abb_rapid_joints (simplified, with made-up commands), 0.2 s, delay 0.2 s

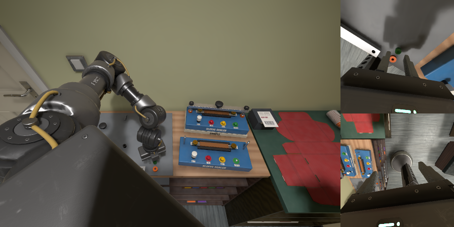R joints 154 42 -119 129 -75 45 -152, 370 -290 1366, 0 0 -100, -61 -79 0, 110. L joints 74 48 -123 129 -58 -35 47, 298 307 907, 0 0 -100, 90 -44 0, 36. Torso joints 901. Head 40 49. Camera 110 50 1594, 51 42 -75, 64 -77 0
T_ROB_R: MoveAbsJ [153.5,41.9,-119.0,128.9,-75.2,45.3,-151.6], v10, fine, tool0;
T_ROB_R: g_MoveTo 110.0;
T_ROB_L: MoveAbsJ [74.1,47.8,-122.8,128.5,-58.3,-35.0,47.4], v10, fine, tool0;
T_ROB_L: g_MoveTo 36.0;
Set_torso [901.1];
Set_head [39.6,48.8];

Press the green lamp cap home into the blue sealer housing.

T_ROB_R: MoveAbsJ [153.6,41.9,-119.0,129.0,-75.1,45.3,-151.5], v10, fine, tool0;
T_ROB_L: MoveAbsJ [70.3,47.9,-122.2,123.8,-54.5,-35.6,41.9], v100, fine, tool0;
